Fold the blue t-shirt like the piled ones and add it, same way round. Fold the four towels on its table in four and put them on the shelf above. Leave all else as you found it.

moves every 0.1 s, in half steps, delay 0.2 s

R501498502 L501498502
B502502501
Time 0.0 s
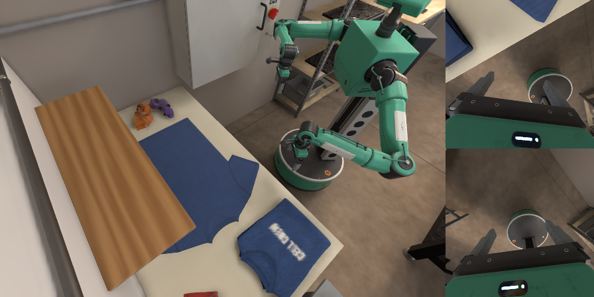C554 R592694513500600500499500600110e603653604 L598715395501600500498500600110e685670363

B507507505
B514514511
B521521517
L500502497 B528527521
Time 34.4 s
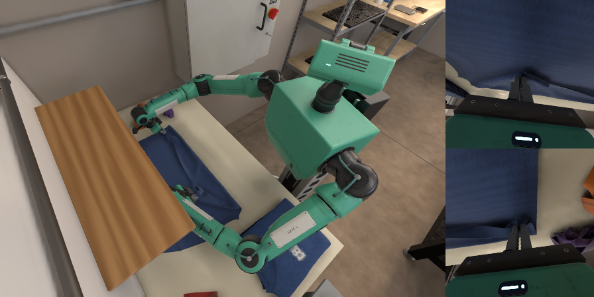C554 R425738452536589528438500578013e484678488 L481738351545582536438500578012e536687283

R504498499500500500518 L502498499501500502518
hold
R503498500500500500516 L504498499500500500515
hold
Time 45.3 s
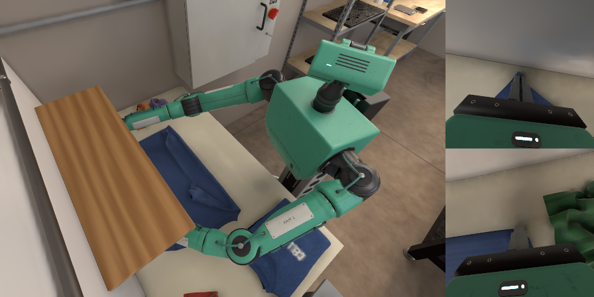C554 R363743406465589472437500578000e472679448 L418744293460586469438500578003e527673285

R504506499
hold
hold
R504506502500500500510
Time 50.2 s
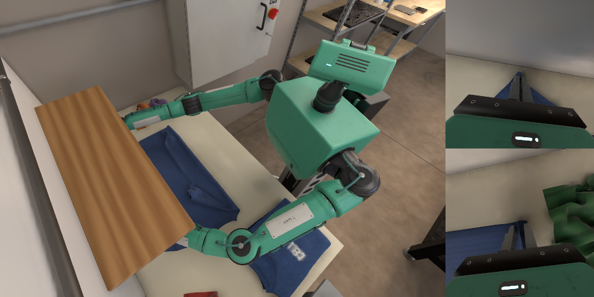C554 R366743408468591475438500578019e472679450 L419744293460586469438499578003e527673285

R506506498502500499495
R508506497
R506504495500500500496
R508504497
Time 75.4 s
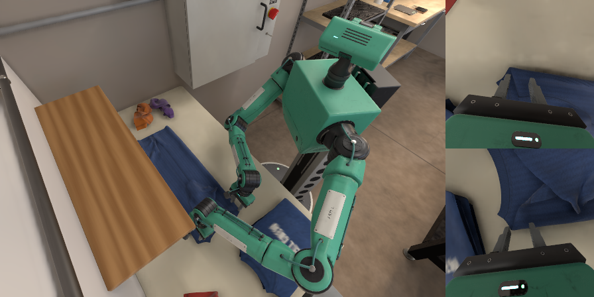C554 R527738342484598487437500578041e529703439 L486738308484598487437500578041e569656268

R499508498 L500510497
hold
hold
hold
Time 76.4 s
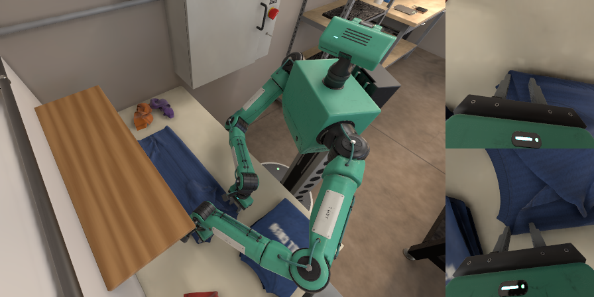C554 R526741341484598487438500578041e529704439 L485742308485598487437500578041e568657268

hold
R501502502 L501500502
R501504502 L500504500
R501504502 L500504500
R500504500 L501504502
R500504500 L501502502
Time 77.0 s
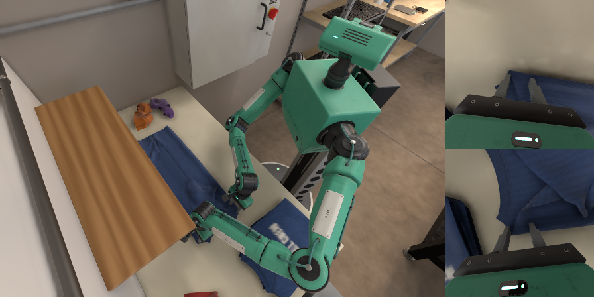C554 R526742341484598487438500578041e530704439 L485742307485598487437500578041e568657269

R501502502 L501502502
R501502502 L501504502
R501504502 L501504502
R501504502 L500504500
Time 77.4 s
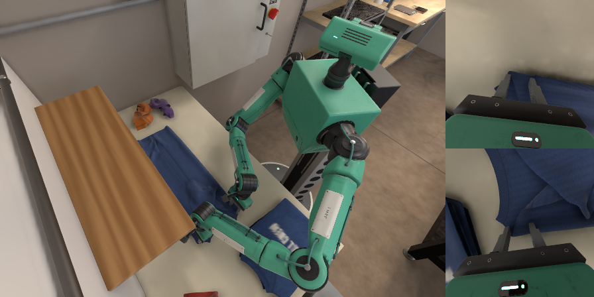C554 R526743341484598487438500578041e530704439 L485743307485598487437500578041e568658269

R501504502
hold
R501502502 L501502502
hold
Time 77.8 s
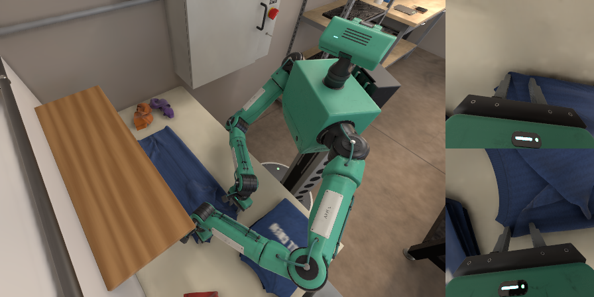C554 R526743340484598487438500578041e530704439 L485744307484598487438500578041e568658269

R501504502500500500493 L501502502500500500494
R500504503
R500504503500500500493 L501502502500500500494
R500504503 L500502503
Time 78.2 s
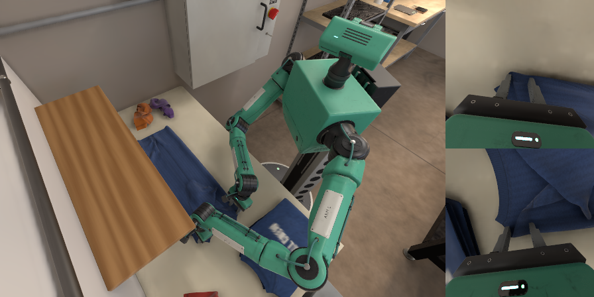C554 R526743340484598487438500578035e530704439 L485745307484598488438500578035e568658269

R500504503499500498495 L500502503497500500495
hold
R501502504498500501494 L501504502499500498494
R498504504 L501504502
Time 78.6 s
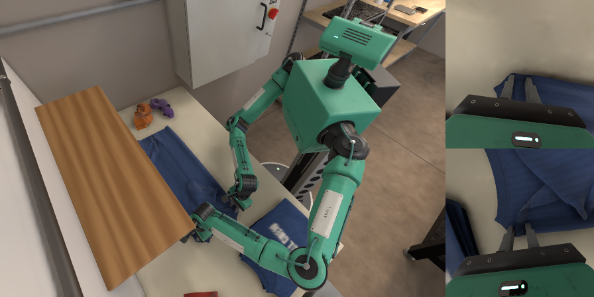C554 R525744341484598487438500578025e530704439 L484745308484598488438500578025e568658269

R500504503500500500494 L501504502500500500494
R500504503 L500504503
R501504504499500498495 L500502503499500498495
hold
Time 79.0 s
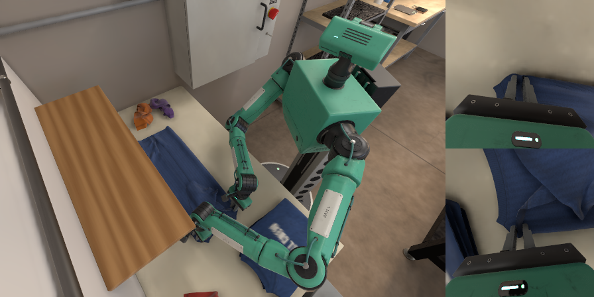C554 R525744341483598487438500578014e530704440 L484745308484598488437499578014e567658269

R499504506500500500497 L500504503500500500496
hold
L500502503
R498504504
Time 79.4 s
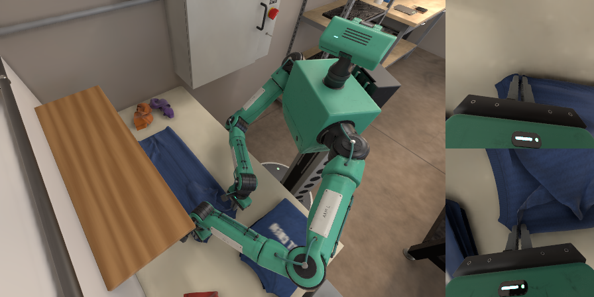C554 R525744342484598487438500578007e529705440 L484745308484598488437500578007e567659269

L499504506
R499504506
L500502503
L501502502
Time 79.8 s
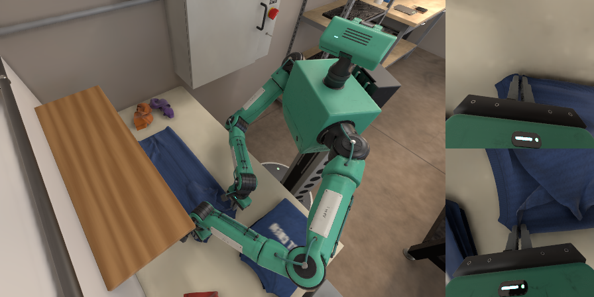C554 R525743342484598487438500578006e529705441 L484745308484598488437500578007e567659270

hold
hold
R504480499494500502500 L504478499493500507500
R509454496488498504500 L509452496486502515500
R513438493485498503500 L514436492484502519500
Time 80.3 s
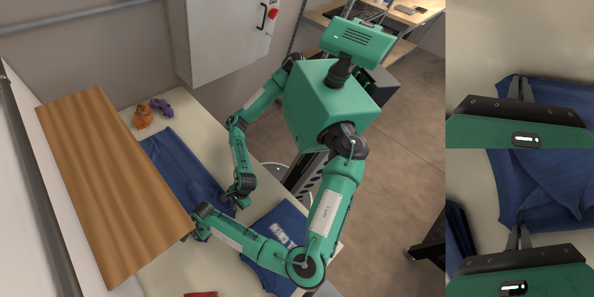C554 R525743342483598486438500578006e529705441 L484744308484598487437500578007e567658269

R516436491485498503500 L517434490486500518490
R518438487485496503500 L516436488489500513500
R518440484486496501500 L518438487491500511500
R518440484484496499500 L520440483493500510500e527476486
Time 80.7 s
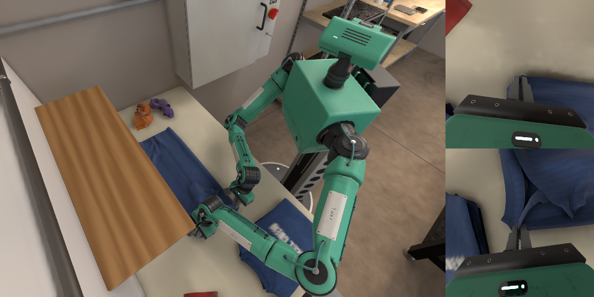C554 R527731340481595476436507577005e528704442 L486732307472593477438500578004e574654265

R520442483484494499500 L522442482491500509500e530472483
R522442482486494501500 L522442482491500509500
R523444481487496499500e495486486 L522444482491500509500
R523444481484496499500 L522442479493500510500
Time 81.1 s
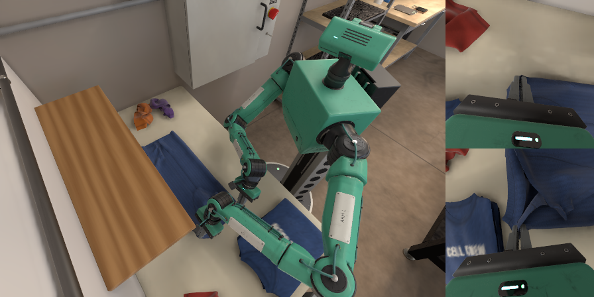C554 R531719336483592465433516573005e527702440 L490719303465589472438500579004e581648261

R525442480484496499500 L522442479493500510500
R525444480486496501500 L525444480491500509500
R526442478486494501500 L525442480490500510500
R524444478486494498500 L524444478493498507500
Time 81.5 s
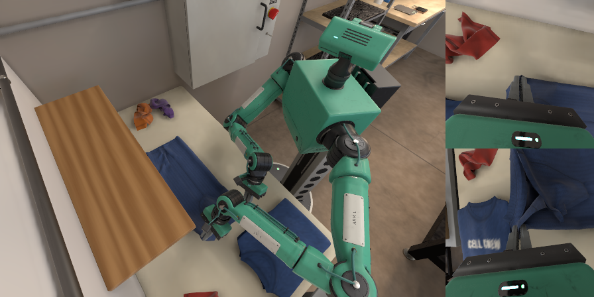C554 R536707331484588455432523569005e527700437 L495707298459585467438500579004e590645258

R524444478488494497500e500480476 L524446478496498505500
R524446478490496497500e482462478 L524446478
R525446477492496499500e479456478 L525446477498500501500
R525448477490496497500e484458477 L524446475498500501500
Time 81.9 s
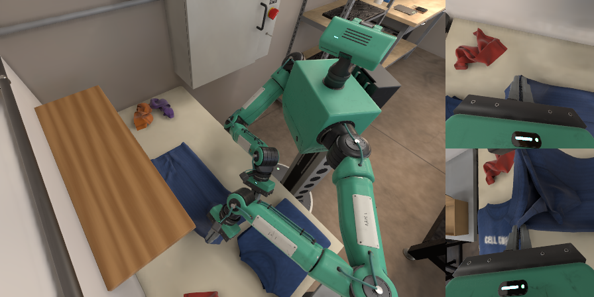C554 R541695326488583446429531564005e526695432 L500696293455581464438500578004e599642256

R527448476492494496500e480452480 L525446477
R527448476492494496500e479448478 L527448476498500501500
R526448474490494497500e479444481 L527448473497500502500
R526448474490496497500e482444481 L527448473
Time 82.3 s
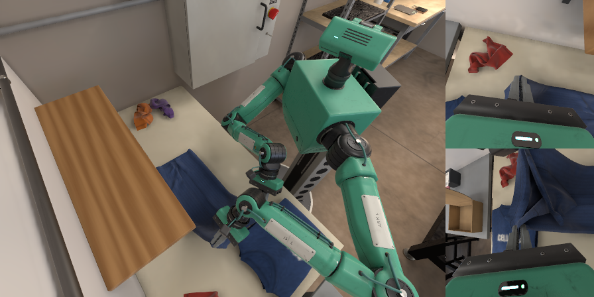C554 R546684320491580441428536559005e522685427 L505685287454581463438500578004e608639255

R525452477490496497500e483442483 L525452477498500501500
R518470487e489464491 L517470486
Re495484496 L506488495
hold
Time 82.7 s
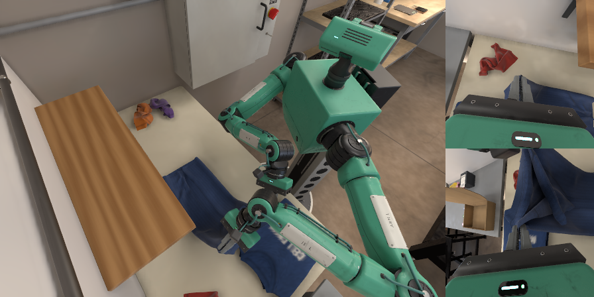C554 R551675314495577436427541555005e518674424 L510675282453580462438500578004e615638255

hold
hold
hold
hold
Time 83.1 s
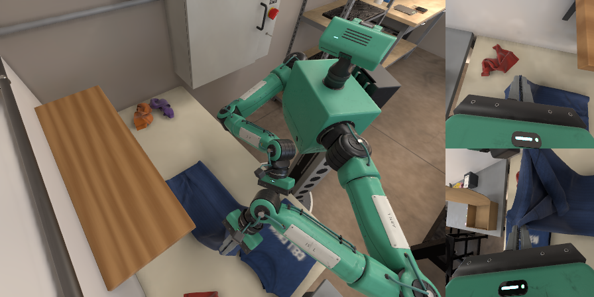C554 R551674314495577436427541555005e518674424 L510674281453580462438501578004e615638255

R505498504
hold
hold
hold
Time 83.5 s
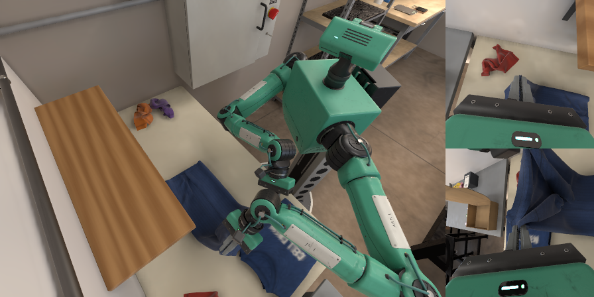C554 R552674314495577436427541555005e518674424 L510674281453580462438501578004e615638255

hold
hold
hold
hold
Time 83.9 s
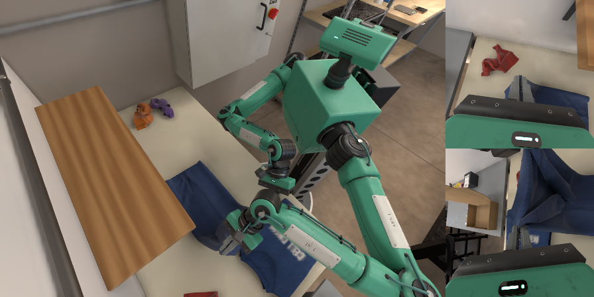C554 R552674314495577436427541555005e518674424 L510674281453580462438501578004e615638255

hold
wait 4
R485494523 L485494523498500501500
R470490544 L470492544
R461490555502500499500 L461492555498500501500
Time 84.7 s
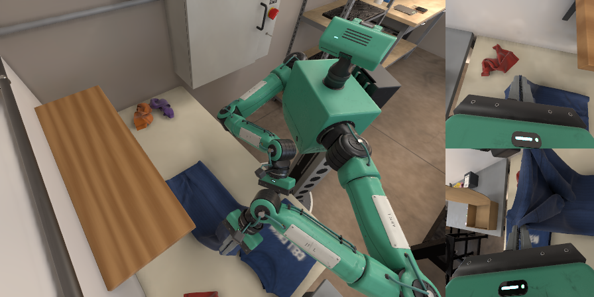C554 R551674315495577436427541555005e517674426 L509674283453580462438500578004e613638255

R463494554 L463494554
R466494552502498499500 L466494552500500503500e438490510
R466496552 L466494552
R464496553502500499500 L466494552
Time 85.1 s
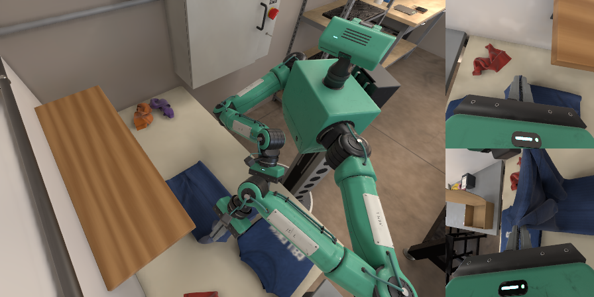C554 R543673325496577436427541555005e513675433 L502674292453579462438501578004e602638256

R464496553 L464498553
R465498550502500499500 L464498553
R465498550 L465496550500500503500
R465500550502500499500 L465498550498500501500
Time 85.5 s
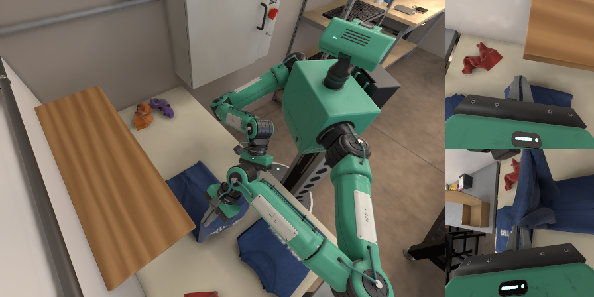C554 R534672337496578437427541555005e508678446 L493673304452579462438500578004e584636260

R465502550502500499500 L465502550
R465508550503500498500 L465506550
R464512549 L465510550499498498500
R464514549502500499500 L465514547e436498538
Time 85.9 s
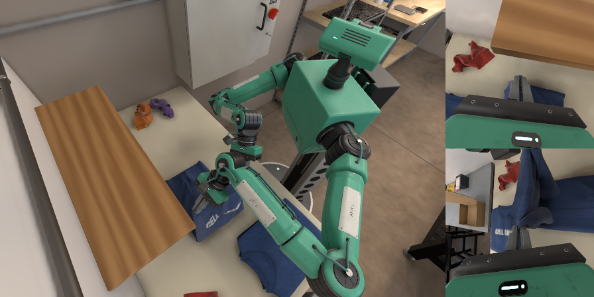C554 R527673346497578438428541555005e506679454 L485674313452579461437501578004e574636264

R465516547502500499500 L465516547499498498500
R467518546500500497500 L465518547
R467520546500500497500 L467520546499500498500
R467524546503500498500 L467522546497500500500
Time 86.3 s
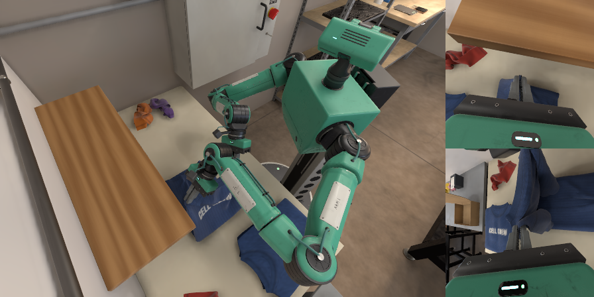C554 R518677357499579439429542556005e505683468 L476678324454579460436502577004e558636273

R468526545e504508554 L467522546497498500500
R468526545502500499500 L468526545498498497500
R468528545503500498500 L470526544499498496500
R469530542 L472530543499498496500
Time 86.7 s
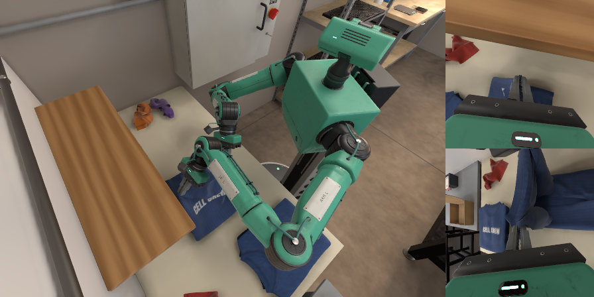C554 R510683367500580440429542557005e506685480 L469684334456580458435504576004e547638282

R469532539503500500500 L470532541499498496500
R474538539504500499500 L471536538499498496500
R475540538 L473538537501498494500e462512547
R474540536502502499500 L474540536501498494500
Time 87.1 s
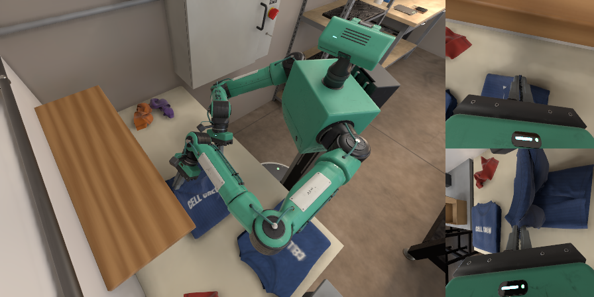C554 R503690375500582442430541558005e508688489 L462691342460581457434507575004e539642291

R475542533503502498500 L476540535499498496500
R476544532 L477544534499498496500
R478548531504500499500 L478546531501498494500
R478548531504502499500 L479548530501498492500
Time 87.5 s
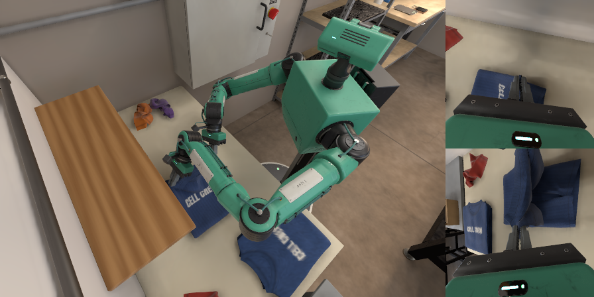C554 R498698381501583444431541559005e511691495 L457699348464583456433510574004e534644297

R479548530504502499500 L478548528500496490500
R481550528506500498500 L480550527499496488500
R482550523506500498500 L483550524499496488500e479522552
R484552522506502498500 L485550521500496490500
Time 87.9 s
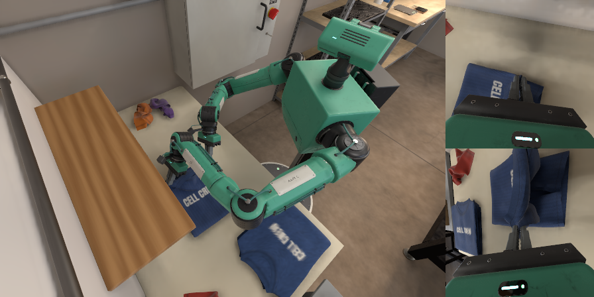C554 R492711388502585447431540561005e515695502 L451712355472585456432515572004e527652310

R485554521506502498500 L485550521500496490500
R487554519505500496500 L487554519501496487500
R488554518506500495500 L487554519501496484500
R488554518505500494500 L488554518500496483500
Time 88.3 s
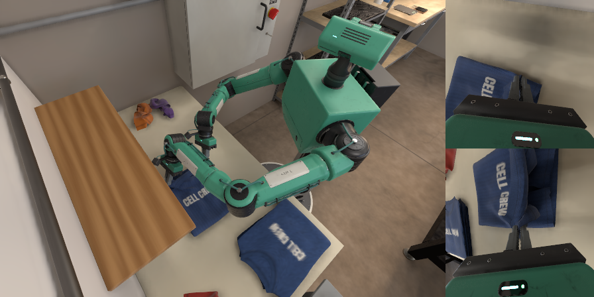C554 R488722393503587450433539563005e518697505 L447723360482587455431521570004e523657321

R491550514505500494500 L491550514500496483500
R494532509 L496532508
R500510503 L501510502500500497500
hold
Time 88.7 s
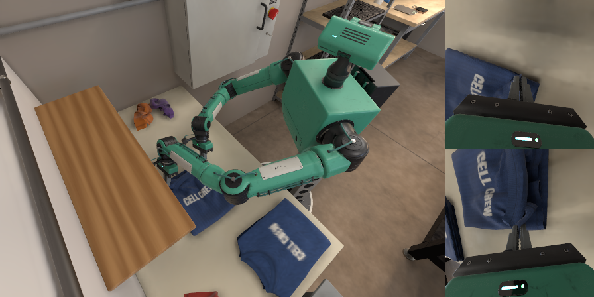C554 R486733396507588453434539564005e520699505 L445734363493589455432529568004e521663332

hold
hold
hold
R500498497 L500498500
hold
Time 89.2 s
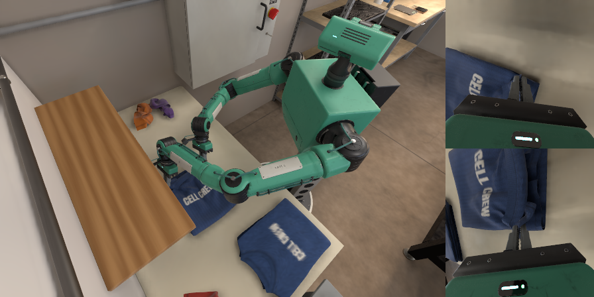C554 R486733396507588453434539564005e520699506 L445734363493589455432529568004e521663332

R500498497 L502498499
hold
hold
hold
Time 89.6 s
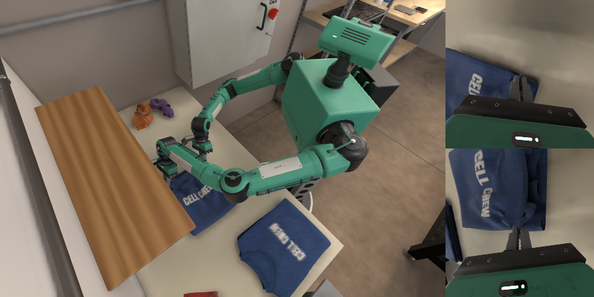C554 R486733395507588453434539564005e519699505 L445734363493589455433529568004e521663332

R503502500507502503500 L502500499506500501500
R501504502511504505500 L500502500508502501500
R501504502512504506500 L500504500510504503500
R502504503513504508500 L501504502511504505500e502500486
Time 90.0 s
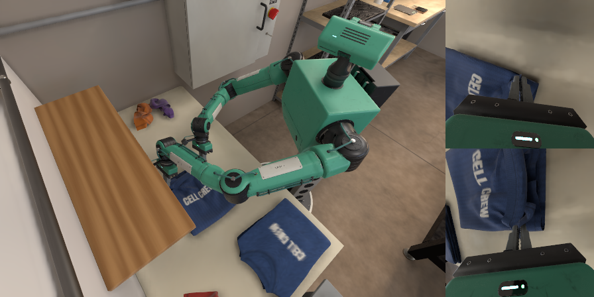C554 R486733395505590457435535567005e519698504 L445734362492590458433526569004e522664331

R502504503513504508500 L501504502512502503500
R500504503513504508500 L501504502512502503500
R500504503513504508500 L500504503512504503500
R502504503513504508500 L500504500511504505500
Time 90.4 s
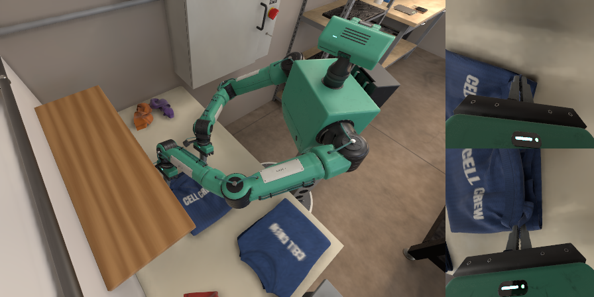C554 R485735396498594465435525572005e517697502 L444736363489593466434519572004e523664326

R502504503513504508500 L500504503511504505500
R502504503512504506500 L500504503510502503500
R501502502508502504500
L502500499503500500500
